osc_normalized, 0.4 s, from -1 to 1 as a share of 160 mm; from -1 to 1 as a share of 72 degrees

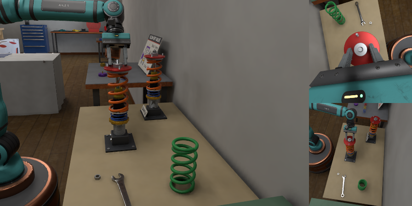R 544 -350 358, -15 -51 -85, -96 27 0, 51. Camera 193 -1257 529, 47 82 -33, 87 -49 3

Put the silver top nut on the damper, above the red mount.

[-0.020, 0.137, 0.319, 0.029, -0.004, 0.014, 0.08]
